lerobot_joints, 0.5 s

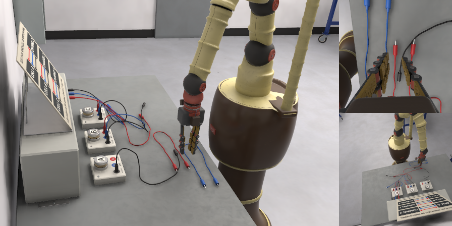R joints -30 12 36 109 1 22 -66, 415 221 898, 0 1 -100, 100 9 0, 30. Torso joints 277. Base. Camera 922 1387 1736, -30 -83 -48, -95 30 8
{"j1.pos": -29.6, "j2.pos": 12.3, "j3.pos": 36.1, "j4.pos": 109.2, "j5.pos": 0.9, "j6.pos": 22.0, "j7.pos": -66.4, "grip.pos": 22, "t1.pos": 277.2, "forward.pos": 0.0, "left.pos": 0.0, "turn_left.pos": 0.0}

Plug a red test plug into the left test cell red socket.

{"j1.pos": -27.1, "j2.pos": 14.4, "j3.pos": 40.0, "j4.pos": 107.7, "j5.pos": 15.7, "j6.pos": 16.6, "j7.pos": -79.7, "grip.pos": 22, "t1.pos": 277.2, "forward.pos": 0.0, "left.pos": 0.0, "turn_left.pos": 0.0}
